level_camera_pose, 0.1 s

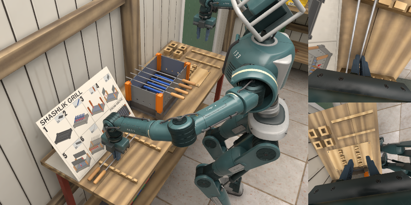R 272 823 1468, 0 100 0, 86 0 -50, 38. L -154 1022 797, 0 100 -1, 86 0 -51, 4. Base. Camera 1041, 0 67 75, 100 0 0
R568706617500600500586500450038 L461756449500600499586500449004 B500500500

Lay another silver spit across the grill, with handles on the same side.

L461752449500600499586500449000
